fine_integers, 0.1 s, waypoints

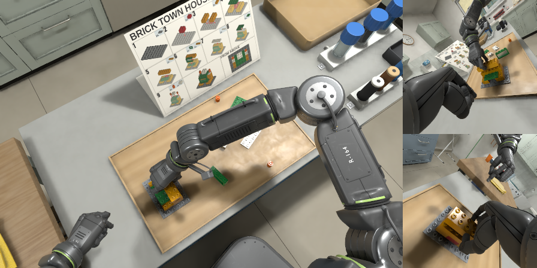R 506 -36 920, 0 0 -100, 23 97 0, 17, tips 14 18 91, 14 58 92, 5 37 53, -8 35 47, -18 35 43. L 526 138 976, 2 -32 -95, -32 89 -31, 0, tips 17 -36 68, 15 -37 103, 5 -37 62, -8 -34 55, -19 -32 50. Base. Camera 323 29 1733, 25 -28 -93, -73 -68 1
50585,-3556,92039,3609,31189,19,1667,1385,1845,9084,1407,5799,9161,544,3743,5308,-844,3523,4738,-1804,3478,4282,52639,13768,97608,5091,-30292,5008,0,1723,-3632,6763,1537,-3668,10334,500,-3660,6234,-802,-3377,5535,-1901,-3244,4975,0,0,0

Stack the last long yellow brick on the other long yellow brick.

50683,-3726,92027,3681,31174,-79,192,1373,2385,8873,1521,4906,8817,545,3751,5310,-878,3459,4725,-1770,3480,4267,52725,13627,97623,5233,-30219,4970,0,1728,-3686,6751,1490,-3901,10381,499,-3660,6225,-800,-3378,5526,-1899,-3245,4967,3,0,-1
